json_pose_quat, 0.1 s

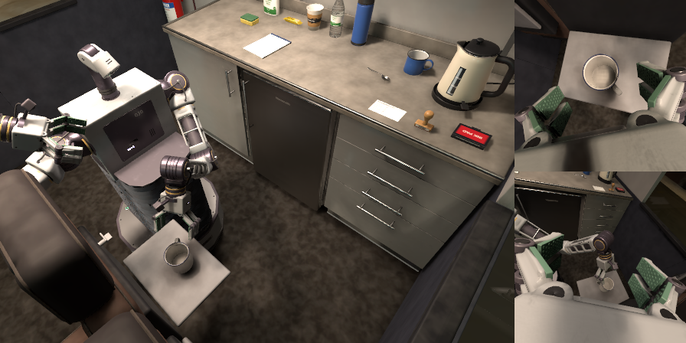R 347 -213 1174, 46 73 -51, 86 -51 4, 112. L 531 -160 818, 23 -45 -86, -89 -45 -1, 112. Camera 1120 -311 1723, -47 44 -76, 73 68 -7
{"right": {"position": [0.347, -0.213, 1.174], "rotation": [0.227, -0.751, -0.439, -0.438], "gripper": 0.112}, "left": {"position": [0.531, -0.160, 0.818], "rotation": [0.134, 0.821, -0.508, 0.223], "gripper": 0.112}}

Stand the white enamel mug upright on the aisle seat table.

{"done": true}
